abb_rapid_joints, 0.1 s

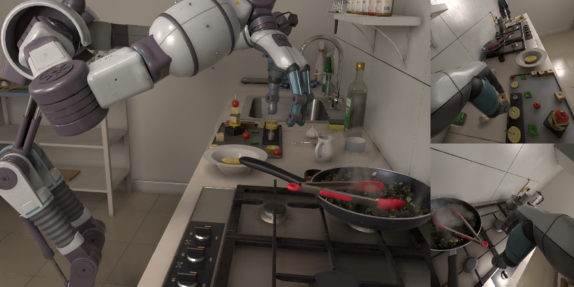R joints 75 74 -31 102 43 -115 80, 627 -655 269, -3 -1 -100, 25 -97 1, 76, tips 21 10 153, 30 106 155, 5 106 155. L joints 105 27 -74 71 111 -77 -38, 800 6 195, -17 -3 -98, -12 99 -1, 12, tips 21 -35 153, 23 -79 155, 9 -56 78. Torso joints 489. Base. Camera 355 -1470 480, 14 94 -32, 99 -15 0
T_ROB_R: MoveAbsJ [74.9,73.7,-31.5,102.2,43.4,-115.2,79.6], vmax, fine, tool0;
T_ROB_R: g_MoveTo 76.3;
T_ROB_R: Set_thumb [21.5,9.6,153.3];
T_ROB_R: Set_index [29.6,106.1,154.7];
T_ROB_R: Set_middle [5.3,106.5,154.5];
T_ROB_L: MoveAbsJ [104.9,26.7,-73.8,70.5,110.8,-77.1,-38.4], vmax, fine, tool0;
T_ROB_L: g_MoveTo 12.4;
T_ROB_L: Set_thumb [21.4,-35.0,152.8];
T_ROB_L: Set_index [23.2,-79.4,154.7];
T_ROB_L: Set_middle [9.1,-56.3,78.4];
Set_torso [489.4];
Set_base [0.0,0.0,0.0];

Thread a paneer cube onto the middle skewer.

T_ROB_R: g_MoveTo 76.5;
T_ROB_R: Set_thumb [21.5,9.7,153.3];
T_ROB_R: Set_index [29.9,106.7,154.7];
T_ROB_R: Set_middle [5.4,105.7,154.7];
T_ROB_L: MoveAbsJ [103.8,26.9,-75.1,70.6,110.8,-75.4,-39.6], vmax, fine, tool0;
T_ROB_L: g_MoveTo 0.0;
T_ROB_L: Set_thumb [22.0,-43.6,150.8];
T_ROB_L: Set_index [24.2,-70.7,152.6];
T_ROB_L: Set_middle [9.1,-56.4,78.4];
Set_base [0.2,0.0,0.0];
